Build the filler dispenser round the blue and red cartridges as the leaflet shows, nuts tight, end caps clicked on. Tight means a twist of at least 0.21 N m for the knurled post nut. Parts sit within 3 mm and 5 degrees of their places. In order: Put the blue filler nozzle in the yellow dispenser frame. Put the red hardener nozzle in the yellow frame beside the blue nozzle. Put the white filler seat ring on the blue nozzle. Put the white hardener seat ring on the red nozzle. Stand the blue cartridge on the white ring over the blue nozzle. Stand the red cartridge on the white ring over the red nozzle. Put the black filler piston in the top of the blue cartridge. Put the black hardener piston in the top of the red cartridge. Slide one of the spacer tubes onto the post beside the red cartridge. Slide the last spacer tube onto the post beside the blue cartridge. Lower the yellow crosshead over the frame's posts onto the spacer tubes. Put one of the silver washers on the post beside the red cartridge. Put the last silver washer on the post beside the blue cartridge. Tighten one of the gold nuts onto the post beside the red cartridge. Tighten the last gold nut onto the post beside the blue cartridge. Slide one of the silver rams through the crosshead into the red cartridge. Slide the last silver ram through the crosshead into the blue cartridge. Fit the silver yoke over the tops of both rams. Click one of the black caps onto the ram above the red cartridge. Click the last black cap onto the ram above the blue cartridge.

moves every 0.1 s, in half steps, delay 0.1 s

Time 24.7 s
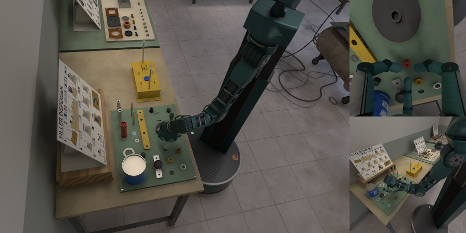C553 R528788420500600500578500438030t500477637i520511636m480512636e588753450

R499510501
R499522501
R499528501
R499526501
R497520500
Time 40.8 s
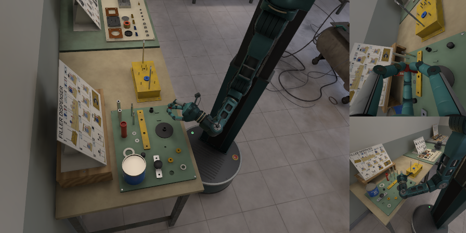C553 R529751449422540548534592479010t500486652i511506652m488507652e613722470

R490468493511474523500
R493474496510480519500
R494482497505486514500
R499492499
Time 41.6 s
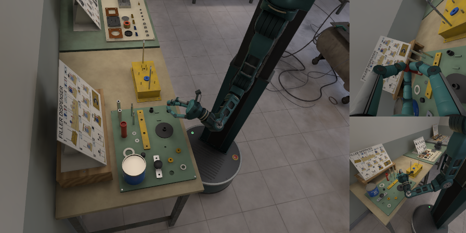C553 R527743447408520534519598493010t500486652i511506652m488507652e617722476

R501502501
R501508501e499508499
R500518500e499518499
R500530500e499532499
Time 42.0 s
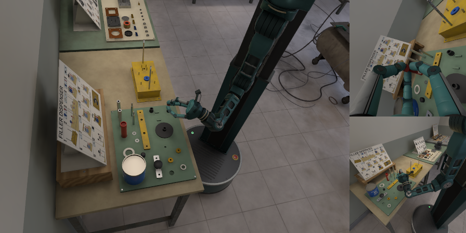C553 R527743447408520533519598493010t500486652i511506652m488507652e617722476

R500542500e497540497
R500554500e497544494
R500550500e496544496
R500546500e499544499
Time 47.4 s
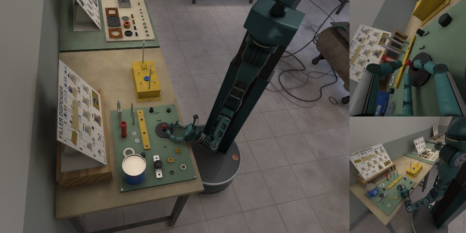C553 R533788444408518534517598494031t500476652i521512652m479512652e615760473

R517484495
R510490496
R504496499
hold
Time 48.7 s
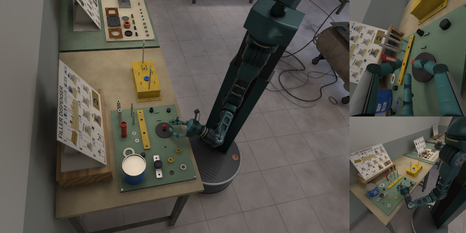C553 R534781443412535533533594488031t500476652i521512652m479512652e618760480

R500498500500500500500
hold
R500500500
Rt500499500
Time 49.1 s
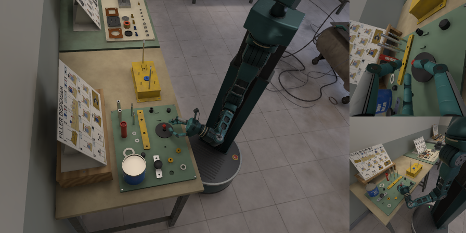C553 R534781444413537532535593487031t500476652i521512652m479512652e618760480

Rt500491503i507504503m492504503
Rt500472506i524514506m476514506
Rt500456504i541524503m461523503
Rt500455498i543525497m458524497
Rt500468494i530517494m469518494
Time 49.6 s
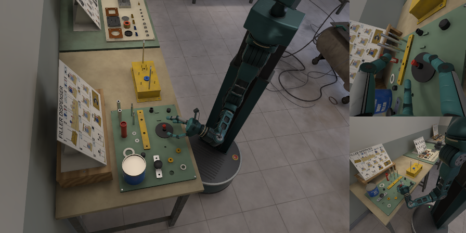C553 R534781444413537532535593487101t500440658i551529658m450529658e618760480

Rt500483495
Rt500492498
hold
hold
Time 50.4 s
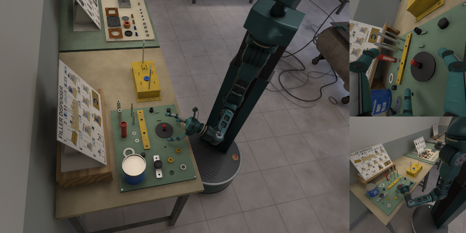C553 R533781444416544531541590485137t500425653i567539653m433539653e619760481

R489494505488500464500t500506500i490494500m510494500
R487494504486500463500t500505500i490494500m510494500
R487494504486500463500t500505500i490494500m510494500
R487494504485500464500t500506500i490494500m510494500
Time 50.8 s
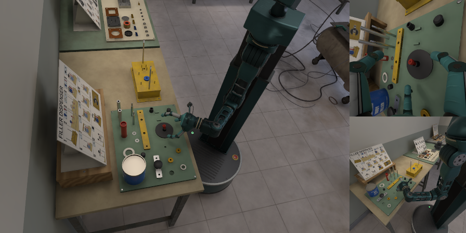C553 R531780445430566526562575477112t500433653i555532653m446531653e620760480

R486494505485500464500t500507500i490494500m510494500
R486496505486500463500t500508500i490494500m510494500
R486496505488500464500t500508499i490494497m510494497
R487496504488500464500t500509500i490494493m510494493
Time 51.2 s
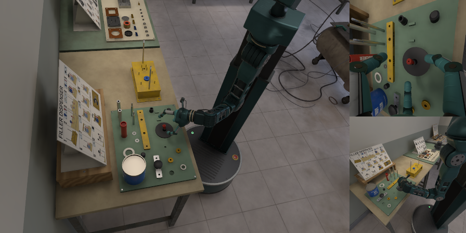C553 R529780446450584519579554471087t500442653i543525653m458524652e617760475

R487496504488500467500t500509500i490494489m510494489
R489496503488500470500t500510500i489494487m511494487
R490498504491500473500t500512493i490494491m510494491
R491498503492500477500t500512488i491495495m509495495
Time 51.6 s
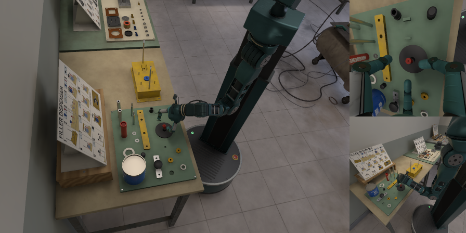C553 R527779446470595511589532467057t500454652i528516639m472516639e609760469

R491500503492500480500t500512485i493496498m507496498
R491502503493500482500t500511490
R493502504495500483500t500509495
R494502503495500483500t500507499
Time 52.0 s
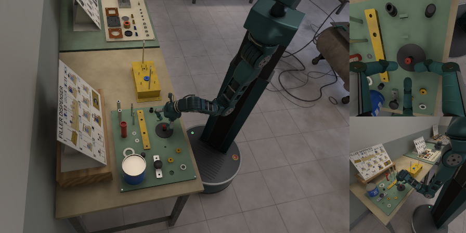C553 R526780447484599506592517466035t500470637i521512636m480512636e602759465

R494504503493500484500t500505500
R494508503493500484500t500494503i498499499m502499499
R494516503495500486500t500502500i500500501m500500501
R494520503496500487500i501500500m499500500
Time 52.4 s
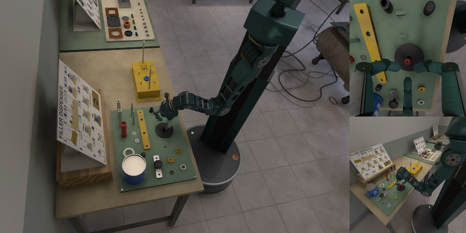C553 R525781447495600501594505466032t500472638i520511636m481511636e596758464

R496516501
hold
hold
hold
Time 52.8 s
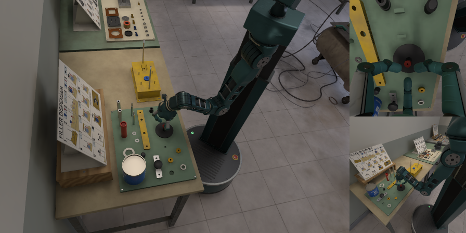C553 R524784447500600500594500466030t500477637i520512636m480512636e594757464

R497502503494500494500
R494506506487500487500
R493506507483500483500
R493506507482500484500
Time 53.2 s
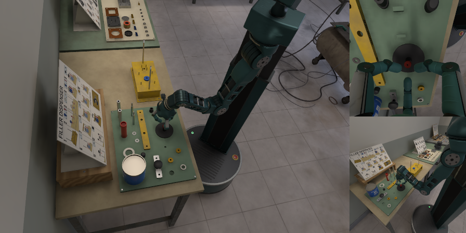C553 R524785448506600495594493466030t500477637i521512636m480512636e593757464

R496514504479500481500
R499522501479500478500
R501524499483500483500
R503522497489500491500
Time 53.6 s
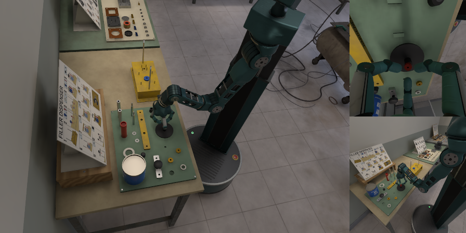C553 R524788448519596481591475468030t500477637i521512636m480512636e588756466

R503518497494502497500
R503512497
R501506499500500500500
R501502499
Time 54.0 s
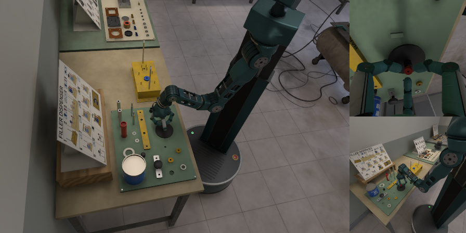C553 R524791447522595477591472468030t500477637i521512636m480512636e588756467

hold
hold
Rt500505500i496498500m504498500
hold
Ri496498500m504498500
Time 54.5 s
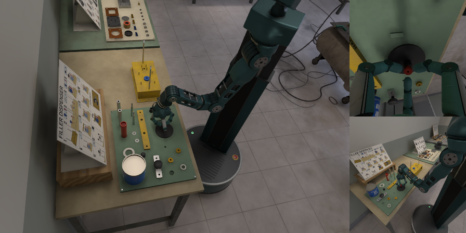C553 R524791447522595477591472469026t500479637i519511636m481511636e588756467

Rt500504500i496498500m504498500
Ri496498500m504498500
Rt500504500i496498500m504498500
Rt500504500i496498500m504498500
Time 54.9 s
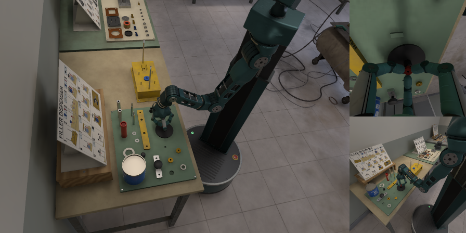C553 R524791447522595477591472469016t500484637i514508636m486508636e588756467

Rt500504500i496498500m504498500
Rt500500499i498499499m502499499
Rt500502497i496498496m504498496
R500494500
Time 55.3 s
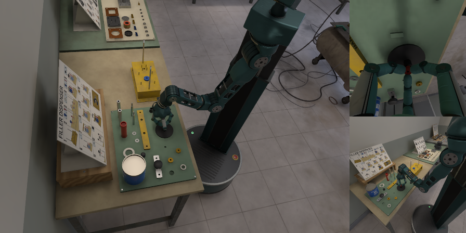C553 R524791447522595477591472469013t500486637i513507637m487507637e588756467

R500478500
R503462506m503498498
R507458516500502500500
R512464536501508501500
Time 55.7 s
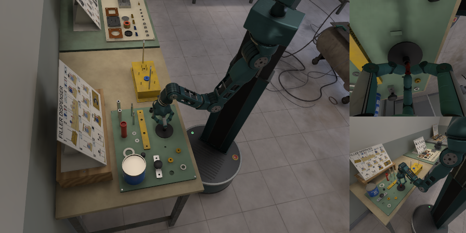C553 R525786448521595477591472469012t500486636i513507636m488507636e587755467

R520474564504514501500
R527482588506520503500
R528484601506524503500
R525484606507526504500
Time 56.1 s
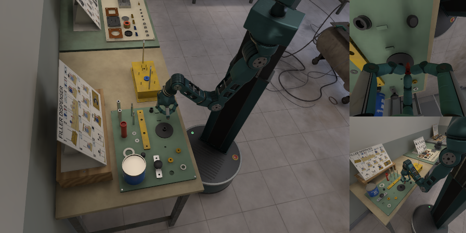C553 R529781462517596477587475458012t500486636i513507636m488507636e589756470

R519484609508528503500
R510484610510528504500
R500484612510526504500
R491484612510524504500
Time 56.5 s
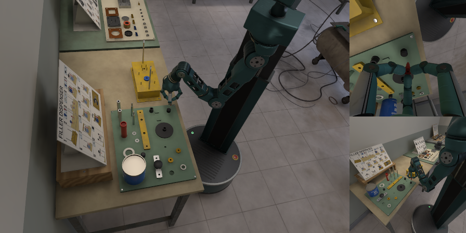C553 R532777484509597480578480440012t500486636i513507636m488507636e592757476

R484484610511524503500
R474484606511520503500
R464484604511516503500
R453484601511512503500
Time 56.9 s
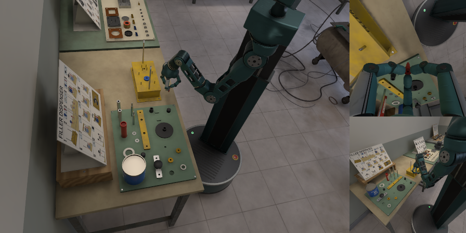C553 R528774507504599485568486428012t500486636i513507636m488507636e587755483

R446482597511508503500
R439482592510504504500
R432484588510502504500
R425486581510500504500
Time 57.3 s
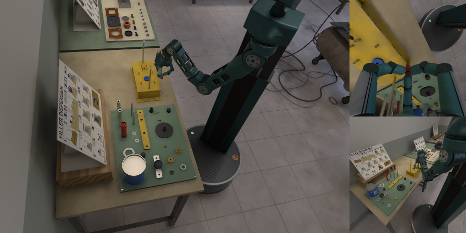C553 R516771527502600491564492424012t500486636i513507636m488507636e577749492

R420488575511496503500
R414492569510494504500
R414498564508494503500
R426504550507496504500
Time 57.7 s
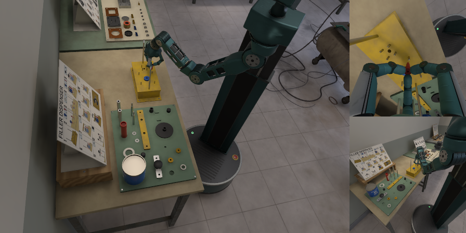C553 R500769543500600497566498425012t500486636i513507636m488507636e565739500

R446512533506496503500
R469514516
hold
Rt500501500
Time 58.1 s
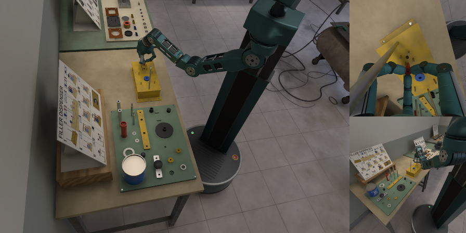C553 R490771549500600500568500426012t500486636i513507636m488507636e558730505

Ri497498498m502499499
R499500499501500501500
R499510501i498498499
R501526504500500503500
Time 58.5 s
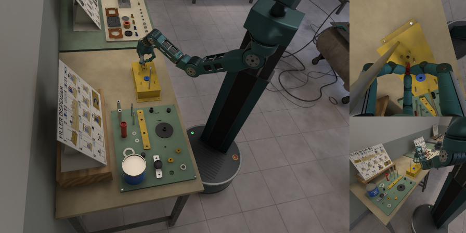C553 R490771549499600500568501426012t500485637i512507636m488507636e558731505

R503536506
R504536504t500501499
R501528501
R500522500
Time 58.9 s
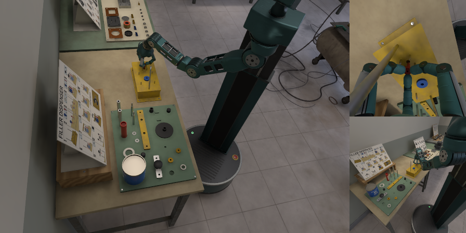C553 R491778550498600500568501426012t500485637i512507636m488507636e560732504

R500516500
R500514500
R500510500i498498499
Ri498498499
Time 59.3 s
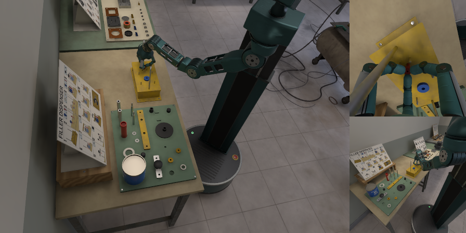C553 R490781550498600500568502426012t500485636i512507636m488507636e560733504

Ri498498499
Ri498498498
Ri498498498
Ri499499499m501499499
Rt500501500i500500501m500500501
Rt500499500i501501500m499501500
Rt500498500i502501500m498501500
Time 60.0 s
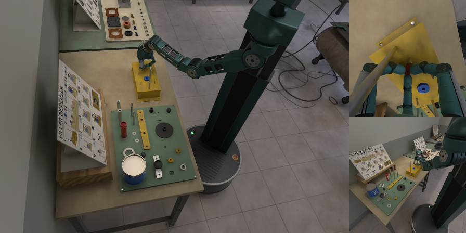C553 R490781550498600500568502426012t500485637i513507636m488507636e560733504

Rt500497500i502501500m497502500
R500500500t500496500i503502500m496502501
Rt500489502i507504500m490505501
Rt500482502i512507500m484509501
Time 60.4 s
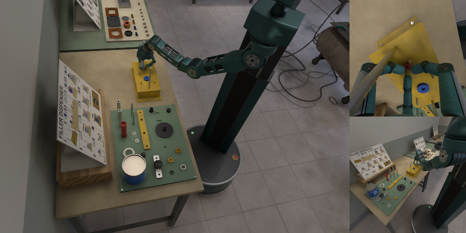C553 R491781550498600500568502426018t500482636i515509636m485509635e560733504

Rt500479504i515509505m478512506
Rt500476510i514508510m485508510
Rt500491508m494504509
Rt500500504m500500504
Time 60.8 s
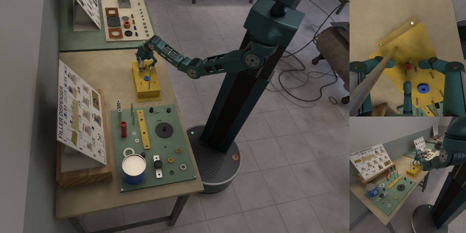C553 R490781550498600500568502426064t500457643i532518643m464521643e560733504

Rt500506501m502499501
Rt500502501
Rt500502499
Rt500500499
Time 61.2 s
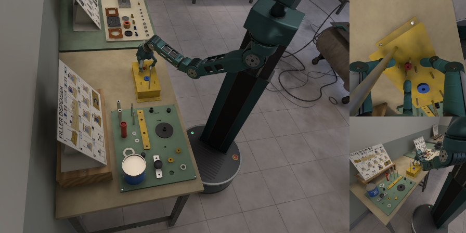C553 R491781550498600500568502426062t500461646i534520646m466520646e560733504

R499488499
R499466496500498500500t500499501
R494438491
R490414484500496500500
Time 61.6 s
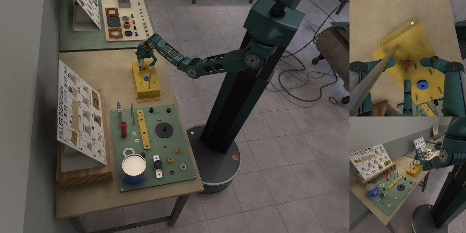C553 R490777550498600500568502427062t500461646i534520646m466520646e560733504

R481412471500494500500
R472430457500490500500
R464458437499488499500
R456480414499484499500
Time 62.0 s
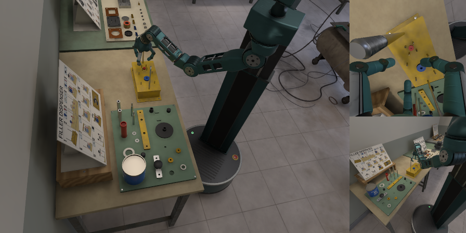C553 R486761543497600501572502431062t500460646i534520646m466520646e556729503

R454494397500482500500
R458498388500482500500
R467500385500482500500
R475498385500482500500
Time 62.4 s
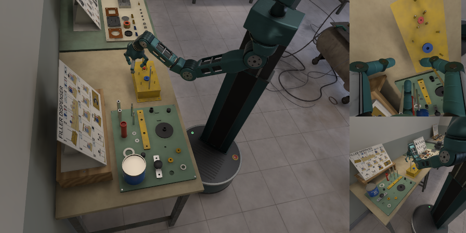C553 R477760522498600500580502440062t500460646i534520646m466520646e551728494

R482500384499482499500
R489500382499482499500
R496500381499482499500
R502498381500480500500
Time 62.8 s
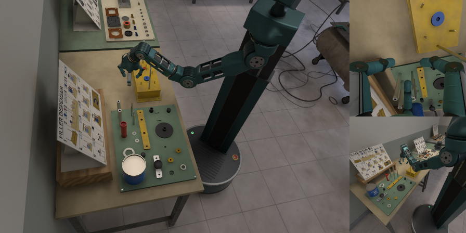C553 R474760498499600500587501451062t500460646i534520646m466520646e549729483

R505498381500478500500
R508500381500476500500
R513500381499474499500
R516498381499472499500
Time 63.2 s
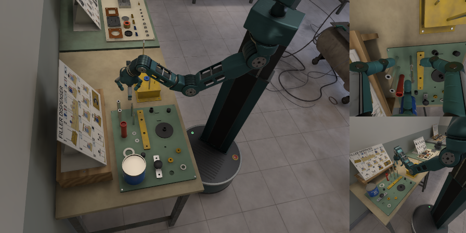C553 R475759473498600500594502465062t500460646i534520646m466520646e551732471

R515498383499470499500
R515500383500468500500
R516508384500466500500
R515522389500466500500
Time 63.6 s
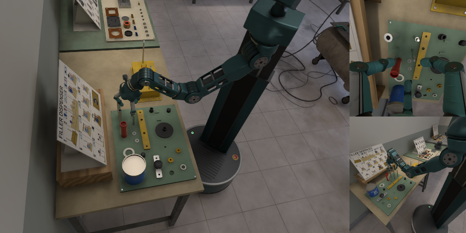C553 R478759449499600500599501486062t500460646i534520646m466520646e553733461

R512536391499466499500
R510546396499468499500
R509556400500470500500
R504570407500474500500
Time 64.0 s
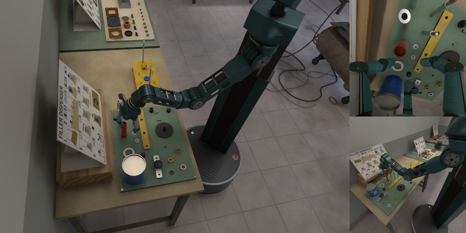C553 R480767427500600500600500510062t500460646i534520646m466520646e556733452

R503580417500478500500
R500580425499482501500
R498572443499486501500
R496558467
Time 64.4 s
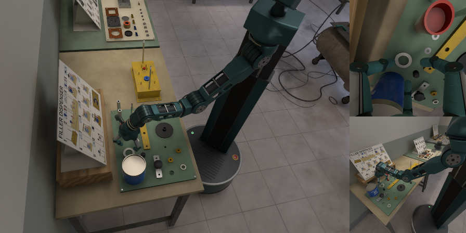C553 R481783410500600501597500525062t500460646i534520646m466520646e557732445

R497540489499498501500
R499518499
hold
hold
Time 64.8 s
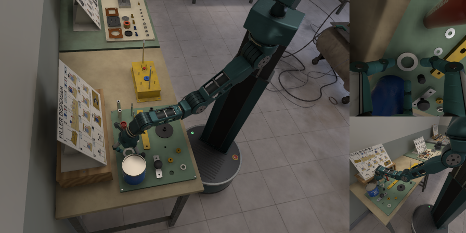C553 R481790408500600501596500527062t500460646i534520646m466520646e556730442

hold
R500514500
R499528499
R499536499
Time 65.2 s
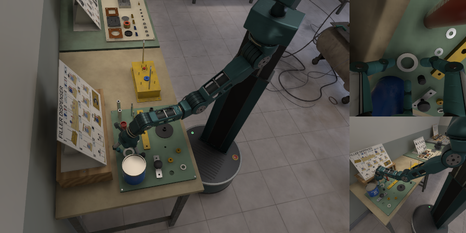C553 R481792408500600500596500527062t500460646i534520646m466520646e556730443

R497532500
R499526501
R500518500
hold
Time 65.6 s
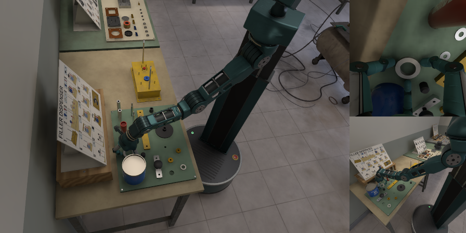C553 R480798408500600500596500527062t500460646i534520646m466520646e555729442

hold
R501506501t500502497i498499496m503498496
R501510501t500505493i496498493m505497493
R501510501i496498493
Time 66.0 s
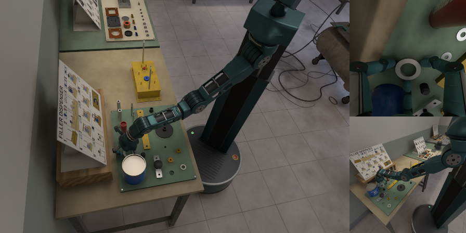C553 R480798408499600500596501527058t500462644i532519644m468519644e555728442

R501508499t500503496i496498494m504498494
R500504500t500501500i499499500m501500500
R500504500t500500504i496498500m503498500
Rt500501504i495497500m504498500
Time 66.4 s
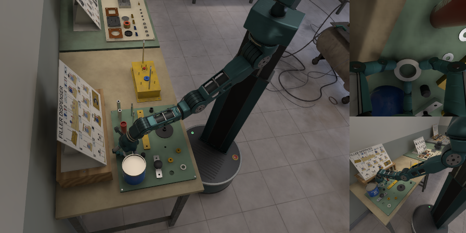C553 R480800408499600500596501527053t500465640i530517639m470517639e555728442

R503506500t500502503i494496497m506497497
Rt500503499i494497496m505497496
hold
Ri495497497
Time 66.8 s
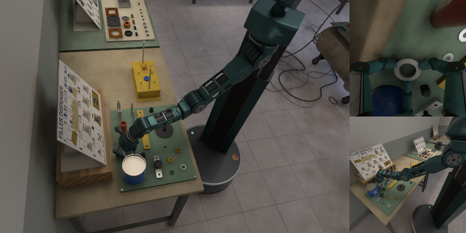C553 R480799408499600500596501527051t500465642i529517638m472516638e555728442

hold
R504504501
R508488506500500497500
R513466513500502497500
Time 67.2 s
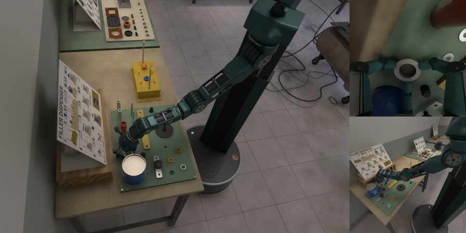C553 R480799408499600500596501527051t500465641i529517638m472516637e555728442

R519440529500506500500t500504498i496497498m504497499
R530422546500508500500m504497499
R534416559500512500500m504497499
R530414563501514499500t500504499m504497499
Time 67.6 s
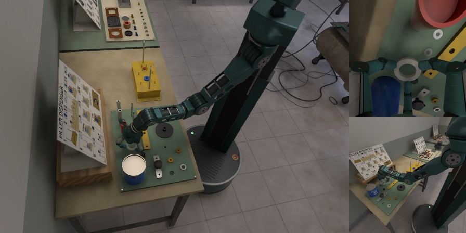C553 R485787415499600500597501523051t500466641i529517638m471517638e561736446

R523420564501516499500
R516430568500518497500
R511450581500522497500
R507466593501526499500
